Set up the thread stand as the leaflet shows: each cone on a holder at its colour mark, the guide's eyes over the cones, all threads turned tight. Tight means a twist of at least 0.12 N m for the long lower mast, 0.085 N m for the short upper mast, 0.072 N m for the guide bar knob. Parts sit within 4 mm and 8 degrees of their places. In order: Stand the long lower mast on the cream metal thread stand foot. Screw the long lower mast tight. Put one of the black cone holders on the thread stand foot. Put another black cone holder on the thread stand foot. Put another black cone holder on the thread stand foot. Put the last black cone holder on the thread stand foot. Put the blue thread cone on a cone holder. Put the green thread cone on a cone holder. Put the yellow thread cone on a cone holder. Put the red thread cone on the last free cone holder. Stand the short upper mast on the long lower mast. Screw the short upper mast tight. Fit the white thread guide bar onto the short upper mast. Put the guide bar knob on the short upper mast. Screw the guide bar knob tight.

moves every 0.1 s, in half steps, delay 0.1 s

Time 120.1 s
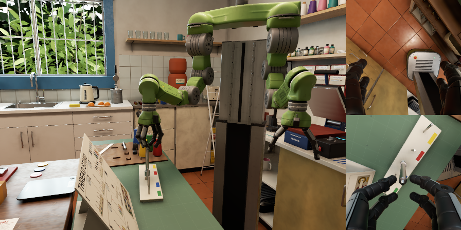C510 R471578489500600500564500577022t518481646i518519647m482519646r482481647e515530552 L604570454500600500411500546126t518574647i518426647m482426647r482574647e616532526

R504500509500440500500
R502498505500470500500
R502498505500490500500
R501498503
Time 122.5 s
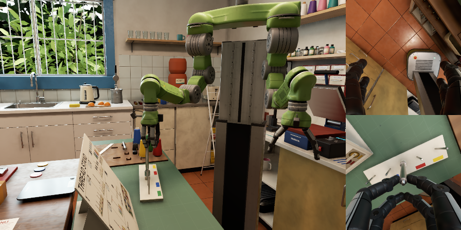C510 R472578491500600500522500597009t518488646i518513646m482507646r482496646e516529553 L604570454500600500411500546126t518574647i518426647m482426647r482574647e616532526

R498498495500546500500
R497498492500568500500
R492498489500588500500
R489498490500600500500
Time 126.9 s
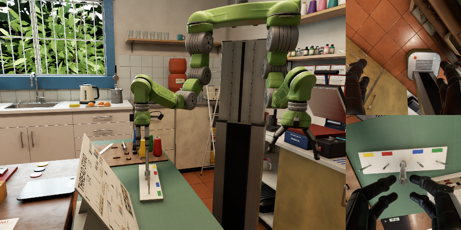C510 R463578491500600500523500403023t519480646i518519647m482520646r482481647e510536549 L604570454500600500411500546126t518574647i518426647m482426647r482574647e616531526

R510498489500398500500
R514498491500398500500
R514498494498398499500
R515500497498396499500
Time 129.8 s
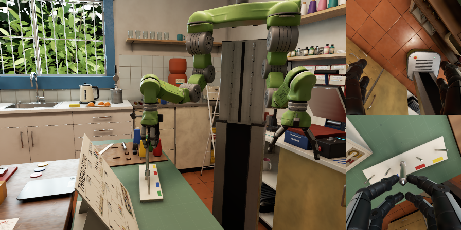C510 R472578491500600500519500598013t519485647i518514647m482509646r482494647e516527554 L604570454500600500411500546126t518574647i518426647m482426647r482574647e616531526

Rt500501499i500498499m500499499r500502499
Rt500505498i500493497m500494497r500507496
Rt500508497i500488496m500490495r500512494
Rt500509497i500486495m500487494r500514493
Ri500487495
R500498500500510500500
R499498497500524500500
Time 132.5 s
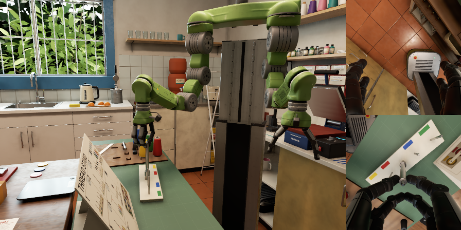C510 R464578495500600499443499418009t519487646i518512646m482507646r482496646e511539551 L604570454500600500411500546126t518574647i518426647m482426647r482574647e616531526

R515500510500608500500
R516500508500604500500
R515498506500584500500
R512498504500560500500
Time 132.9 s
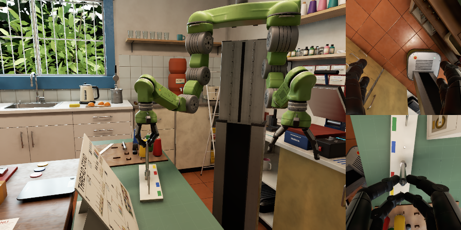C510 R467578497500600500402500480009t518487646i518512646m482507646r482496646e513542553 L604570454500600500411500546126t518574647i518426647m482426647r482574647e616531526

R505500503500532500500
hold
Rt500506497i499490496m500490495r500511495
Rt500507497i499488495m500488495r500512494
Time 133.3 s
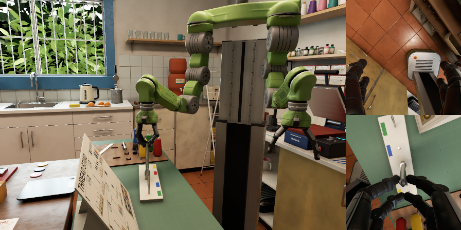C510 R468578497500600500400500500009t518487646i518512646m482507646r482496646e514543553 L604570454500600500411500546126t518574647i518426647m482426647r482574647e616531526

Rt500506498i500491496m500491496r500510496
R501498503500498500500t500502500i500497499m500497499r500503499
R501498503500492500500t500499500i500501500m500501500r500499500
R498500504500474500500t500499500i500501500m500501500
R495500502500454500500t500498500i500502500m500502500r500498500
R491498500500438500500t500497500i500502500m500502500r500498500
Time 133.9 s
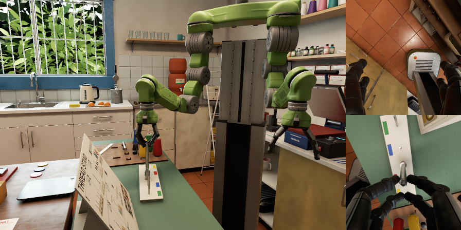C510 R467578497500600500400500492012t518486646i518514647m482509646r482495647e514542553 L604570454500600500411500546126t518574647i518426647m482426647r482574647e616531526

R490498497500428500500t500494500i500505500m500507500r500493500
R491498495500424500500i500506500m500509500r500488500
R491498495500426500500t500498500i500503500m500508500r500488500
R493498496500436500500
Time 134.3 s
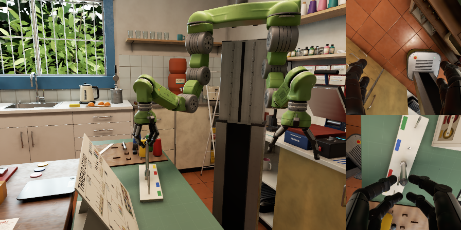C510 R465578496500600500416500445021t518481646i518518647m482514646r482489646e512541552 L604570454500600500411500546126t518574647i518426647m482426647r482574647e616531526

R496498495499448502500
R499498497499470502500
Rm500501500
hold
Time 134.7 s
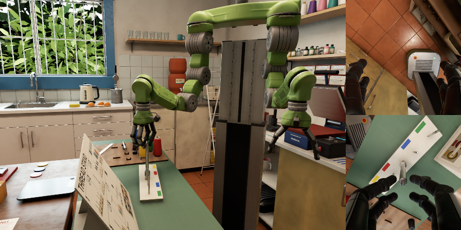C510 R464578495500600500442500418022t518481646i518519647m482519646r482481646e512540551 L604570454500600500411500546126t518574647i518426647m482426647r482574647e616531526

R501500503500500500500
hold
Rt500502500i500497500m500498500r500503500
Rt500505500i500495500m500495500r500505500
Ri500495500
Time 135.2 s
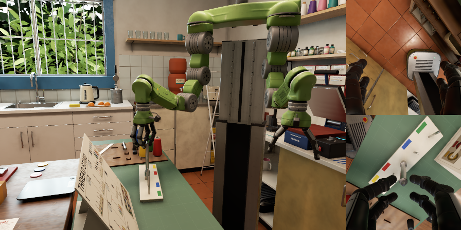C510 R464578495500600500443500418021t518481646i518519647m482519646r482481646e512540551 L604570454500600500411500546126t518574647i518426647m482426647r482574647e616531526

R502498501t500504500i500495500m500495500r500505500
Rt500504500i500495500m500495500r500505500
Rt500504500i500498500m500495500r500505500
Rt500499500i500500499m500495500r500505500
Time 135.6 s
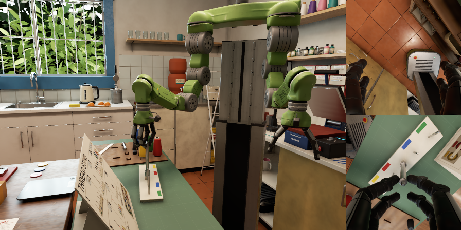C510 R464578495500600500443500418012t518486647i518514647m482514647r482487647e512540551 L604570454500600500411500546126t518574647i518426647m482426647r482574647e616531526

Rt500499500i500500499m500495500r500505500
Rm500495500r500505500
Rm500495500r500505500
Rt500507497i500490496m500491496r500509496
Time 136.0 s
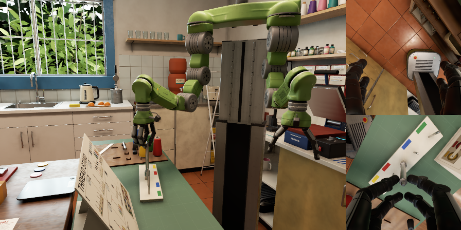C510 R464578495500600500443500418013t518486647i518515647m482508647r482492647e511540551 L604570454500600500411500546126t518574647i518426647m482426647r482574647e616531526

Rt500521490i500471486m500473484r500527484
Rt500532481i500458471m500460468r500540468
Rt500533479i500455467m500458464r500542464
Rm500459465
R499496502m500459466
R498496504r500541466
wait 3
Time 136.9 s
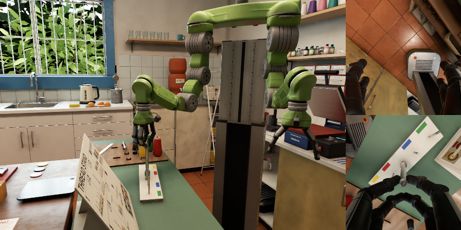C510 R464579495500600500443500418007t518489646i518512646m482505645r482496645e512540551 L604570454500600500411500546126t518574647i518426647m482426647r482574647e616531526

R498496504500502500500
R500496504500510500500
R502496505500518500500
R503496508498532499500
R504496509498544499500
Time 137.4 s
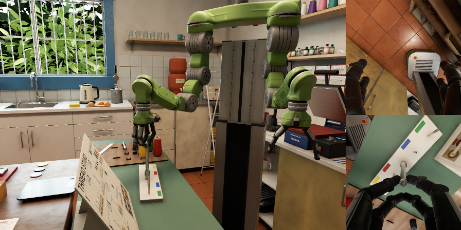C510 R464579495500600500438500422007t518489646i518512646m482505645r482496645e512540551 L604570454500600500411500546126t518574647i518426647m482426647r482574647e616531526

R505496507500548500500
R505496507500548500500
R505496507500548500500
R505496507500550500500
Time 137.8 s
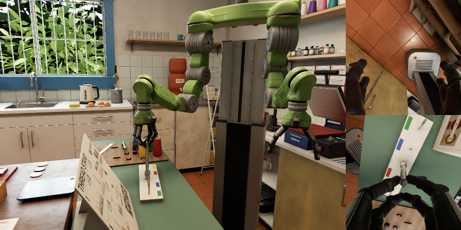C510 R465579496500600500416500445007t517489646i518512646m482505645r482496645e512541552 L604570454500600500411500546126t518574647i518426647m482426647r482574647e616531526

R505496507500550500500
R505496507500550500500
R505496507500550500500
R505496507500548500500
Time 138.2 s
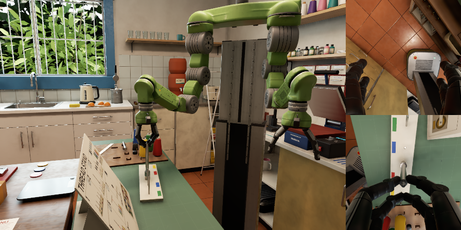C510 R467579496500600500403500477006t517489646i518512646m482505645r482496645e513542553 L604570453500600500411500546126t518574647i518426647m482426647r482574647e616531526

R504496506500532500500
hold
hold
hold
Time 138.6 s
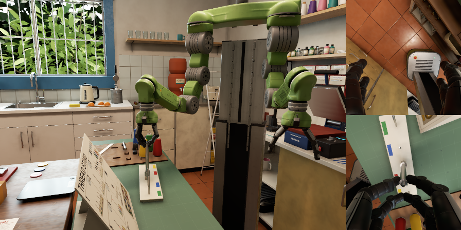C510 R468578497500600500400500499006t516489646i518512646m482505645r482496645e513543553 L604570454500600500411500546126t518574647i518426647m482426647r482574647e616531526

Rt501517492i499475487m500476486r500524486
Rt499500500i500499500m500499500r500501500
Rt500499500i500501500m500501500r500499500
Rt500499500i500501500m500501500r500499500
Rt501499499i500501499m500501499r500499499
Rt500498499i500502499m500502499r500498499
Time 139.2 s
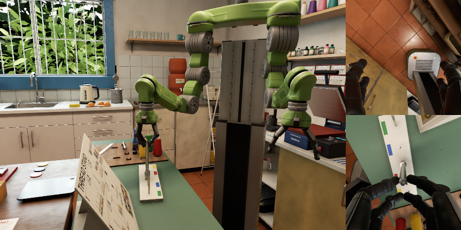C510 R468578497500600500400500499012t516486647i518514646m482507646r482493646e513542553 L604570454500600500411500546126t518574647i518426647m482426647r482574647e616531526

Rt501491500i500509500m500512500r500488500
Rt501485500i500515501m500518501r500482501
Rt502482500i500518501m500522501r500477501
Rt501489501i500512501m500516501
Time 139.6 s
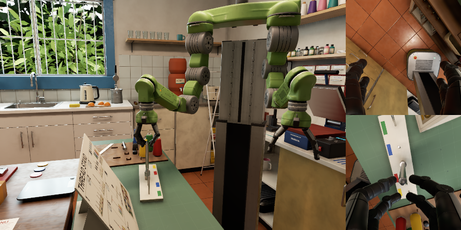C510 R467578497500600500400500500027t517478646i518521646m482516646r482484646e513542553 L604570454500600500411500546126t518574647i518426647m482426647r482574647e616531526

Rt501496500i500506500m500510500
hold
Rm500502500
hold
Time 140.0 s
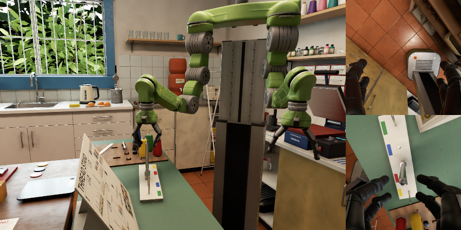C510 R468578497500600500400500500048t518468646i518532647m482532646r482468646e513542553 L604570454500600500411500546126t518574647i518426647m482426647r482574647e616531526

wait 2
R500484504
R498460508
R488456528500498500500
R467480564502494501500
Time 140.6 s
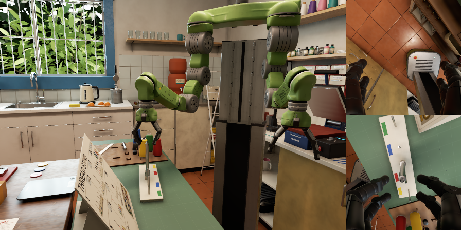C510 R467575497500600500400500500048t519468646i518532647m482532646r482468646e513540553 L604570454500600500411500546126t518574647i518426647m482426647r482574647e616531526

R448508592504490502500
R439526606504488500500
R436532607506488501500e501504530
R436534607506488501500
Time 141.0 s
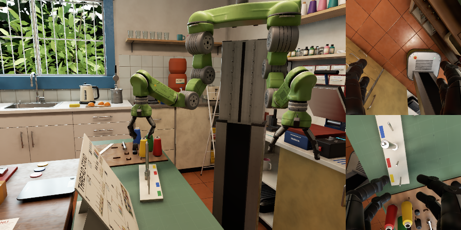C510 R458574514500600501400500493048t519468646i518532647m482532646r482468646e514538559 L604570454500600500411500546126t518574647i518426647m482426647r482574647e616531526

R436534607506488501500
R438532608505488503500
R440532608505488503500
R443532610505488503500
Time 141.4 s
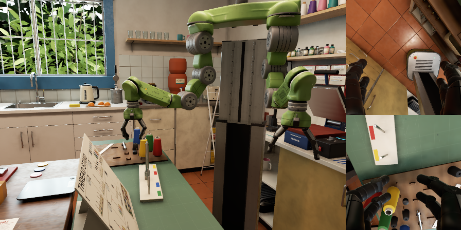C510 R444582537500600505401501485048t519468646i518532647m482532646r482468646e512539564 L604570454500600500411500546126t518574647i518426647m482426647r482574647e616531526

R449534613507488504500
R459534616507488504500
R473532619505488503500
R489532622505490503500
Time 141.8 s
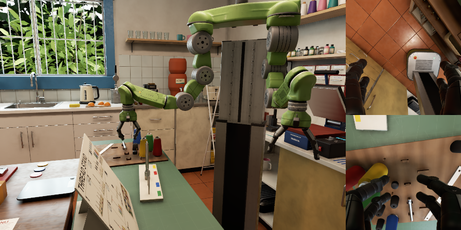C510 R433589560499600508403501476048t519468646i518532647m482532646r482468646e509540568 L604570454500600500411500546126t518574647i518426647m482426647r482574647e616531526

R503530621507490504500
R513528619507490504500
R518526606505490503500
R515520580504492502500
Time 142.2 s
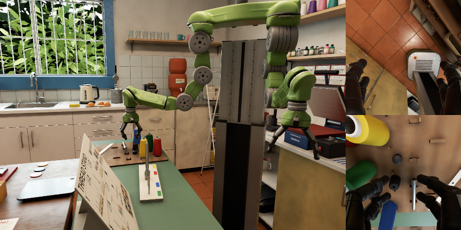C510 R433596585497599511405500469048t519468646i518532647m482532646r482468646e511542573 L604570454500600500411500546126t518574647i518426647m482426647r482574647e616531526

R510512550
R506506523504498502500
R501500507
hold
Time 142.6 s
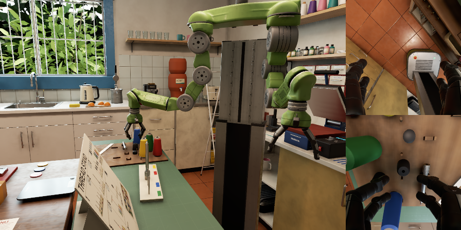C510 R435599597496599512406500465048t519468646i518532647m482532646r482468646e513543575 L604570454500600500411500546126t518574647i518426647m482426647r482574647e616531526

hold
hold
R502528501
R502556501
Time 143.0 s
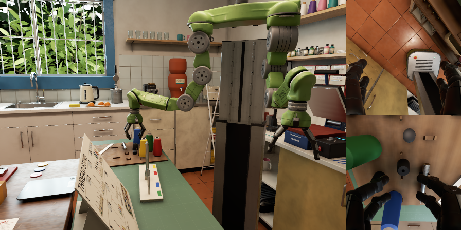C510 R435599597495599513406500465048t519468646i518532647m482532646r482468646e513543574 L604570454500600500411500546126t518574647i518426647m482426647r482574647e616531526

R504564502
R502552501
R503532499
R503510499499500502500
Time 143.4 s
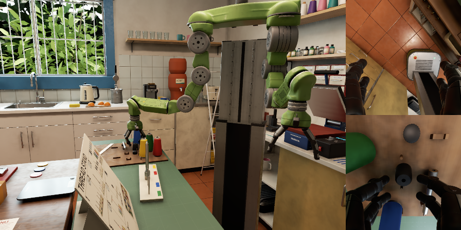C510 R435611598496599513406501465048t519468646i518532646m482532646r482468646e513544575 L604570454500600500411500546126t518574647i518426647m482426647r482574647e616531526

hold
hold
Rt500502500i500497500m500497500r500503500
Rt500508500i500492500m500492500r500508500
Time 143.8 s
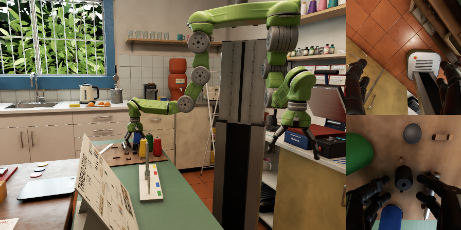C510 R435612597495599513406500465048t519468646i518532646m482532646r482468646e513544574 L604570454500600500411500546126t518574647i518426647m482426647r482574647e616531526

Rt500511500i500488500m500488500r500512500
Rt500511500i500489500m500489500r500511500
Rt500503500i500494499m500494499r500506499
Rt500507498i500488496m500488496r500512496
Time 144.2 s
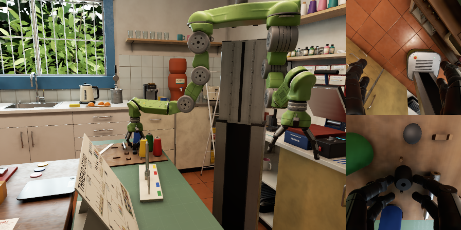C510 R435612597495599513406500465029t519478646i518523647m482522647r482477647e513544574 L604570454500600500411500546126t518574647i518426647m482426647r482574647e616531526

Rt500512495i500481492m500483493r500517493
Rt500513495i500481493m500484494r500516494
R500494500t500515495i500481493m500489496r500511496
R499472497500498500500r500505499
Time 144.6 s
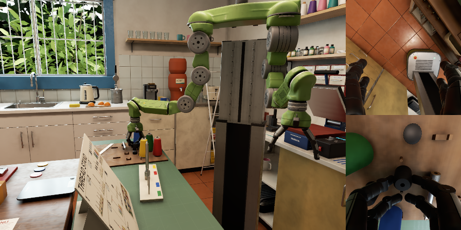C510 R435612597495599513406500465026t519479646i518520646m482507641r482493641e513544574 L604570454500600500411500546126t518574647i518426647m482426647r482574647e616531526

R498450486500492500500
R494452445500472500500i500480494
R490464405500452500500
R486472378500438500500
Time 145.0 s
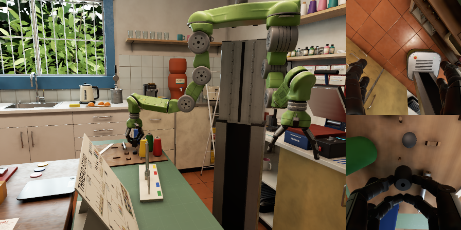C510 R434604592494599512410500457025t519479646i518521646m482506641r482494642e514544574 L604570454500600500411500546126t518574647i518426647m482426647r482574647e616531526

R484476368498434499500t500513496i500481493m500497499r500503499
R484478366498432499500t500512496i500482493m500498499r500502499
R485478367498432499500t500511496i500484494m500499500r500501500
R485478367498432499500t500510497i500485495m500501501r500499501
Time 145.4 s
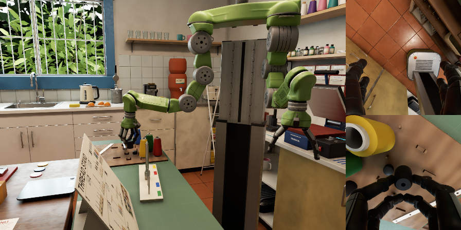C510 R430599566489599509439500421025t519479646i518521647m482507642r482494642e514543570 L604570454500600500411500546126t518574647i518426647m482426647r482574647e616531526

R488478366497432501500t500509497i500487496m500502501r500498501
R489476364497432501500t500508497r500498501
R491476365498432499500t500508498i500489497m500502501r500497501
R493476364498432499500t500507498i500490497m500503501r500497501
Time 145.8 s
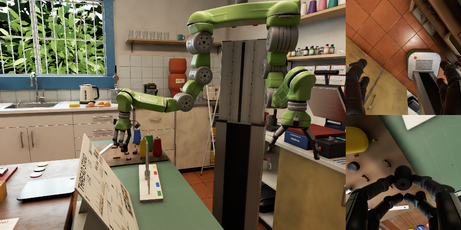C510 R427595537486599503483501401026t519479646i518521647m482508643r482492643e507541563 L604570454500600500411500546126t518574647i518426647m482426647r482574647e616531526

R501476363497432501500i500489497m500502501
R523474368497430501500
R549474379497430501500
R576476395498434499500
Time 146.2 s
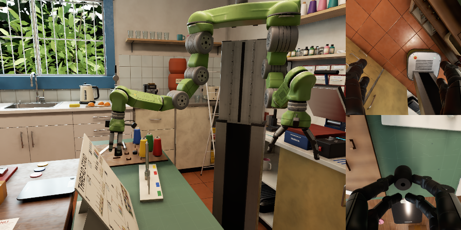C510 R428590508487599496533501405026t519479647i518521647m482510643r482489644e500536553 L604570454500600500411500546126t518574647i518426647m482426647r482574647e616531526

R597478408498440499500
R610480422498444499500
R613482428498446499500
R613486434498448499500
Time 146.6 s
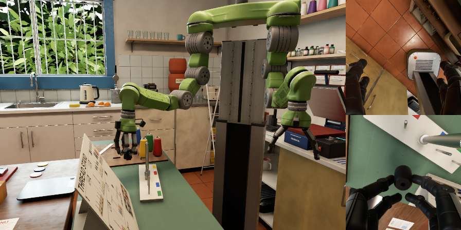C510 R447586487490599491571501429026t519479647i518521647m482510644r482489644e506536548 L604570454500600500411500546126t518574647i518426647m482426647r482574647e616531526

R604492438498452499500
R571512458498466499500
R534534482499484497500
R511528497
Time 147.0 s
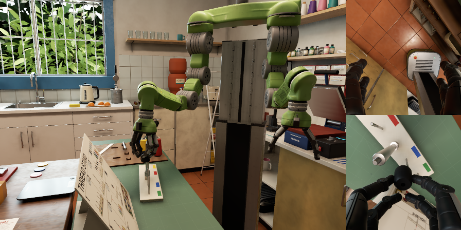C510 R467585475493599488590501456026t519479647i518521647m482510644r482489644e513536546 L604570454500600500411500546126t518574647i518426647m482426647r482574647e616531526

R502510501
hold
hold
R503512504
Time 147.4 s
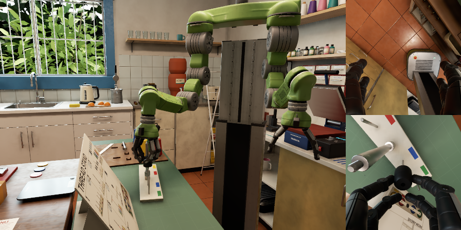C510 R468589474494599487591500458026t519479647i518521647m482510644r482489644e513537546 L604570454500600500411500546126t518574647i518426647m482426647r482574647e616531526

R502522505
R500522504
R499514502
R502508501
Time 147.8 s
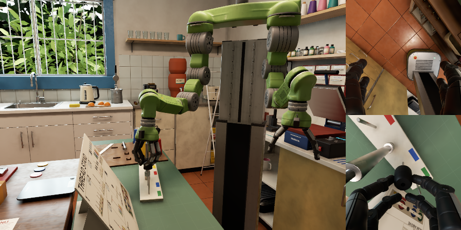C510 R468592474494599487591500458026t519479647i518521647m482510644r482489644e513538547 L604570454500600500411500546126t518574647i518426647m482426647r482574647e616531526

hold
hold
R501498503
R501502503
R501522503
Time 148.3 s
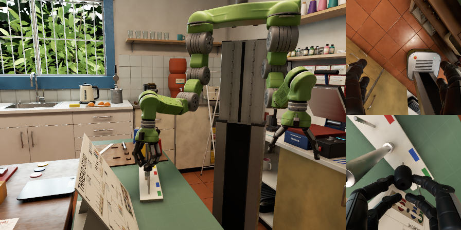C510 R469593474494599487591500458026t519479647i518521647m482510644r482489644e513538547 L604570454500600500411500546126t518574647i518426647m482426647r482574647e616531526

R501546503
R500564500
R502568501
R501554503
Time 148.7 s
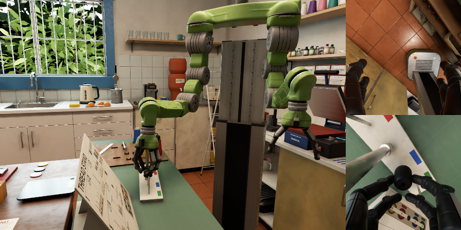C510 R468602474495599488591500458026t519479647i518521647m482510644r482489644e513539547 L604570454500600500411500546126t518574647i518426647m482426647r482574647e616531526

R501538503
R501518503
hold
hold
